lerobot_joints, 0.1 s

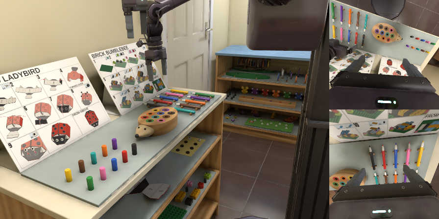R joints 98 39 -119 82 -70 13 -35, 527 -257 148, -7 2 -100, -20 -98 0, 110. L joints 123 2 -112 76 -78 37 161, 512 -19 364, 0 0 -100, 0 100 0, 110. Torso joints 809. Base. Camera 108 920 468, 30 -88 -36, -95 -30 -3
{"right_j1.pos": 98.5, "right_j2.pos": 39.3, "right_j3.pos": -118.7, "right_j4.pos": 82.3, "right_j5.pos": -69.9, "right_j6.pos": 12.7, "right_j7.pos": -35.4, "right_grip.pos": 100, "left_j1.pos": 123.2, "left_j2.pos": 1.9, "left_j3.pos": -112.4, "left_j4.pos": 75.9, "left_j5.pos": -78.4, "left_j6.pos": 37.0, "left_j7.pos": 161.2, "left_grip.pos": 100, "t1.pos": 809.4, "forward.pos": 0.0, "left.pos": 0.0, "turn_left.pos": 0.0}

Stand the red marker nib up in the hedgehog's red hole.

{"right_j1.pos": 94.5, "right_j2.pos": 37.4, "right_j3.pos": -119.3, "right_j4.pos": 78.5, "right_j5.pos": -66.8, "right_j6.pos": 11.8, "right_j7.pos": -36.6, "right_grip.pos": 64, "left_j1.pos": 123.2, "left_j2.pos": 1.8, "left_j3.pos": -112.4, "left_j4.pos": 75.8, "left_j5.pos": -78.4, "left_j6.pos": 37.0, "left_j7.pos": 161.2, "left_grip.pos": 100, "t1.pos": 809.3, "forward.pos": 0.0, "left.pos": 0.0, "turn_left.pos": 0.0}
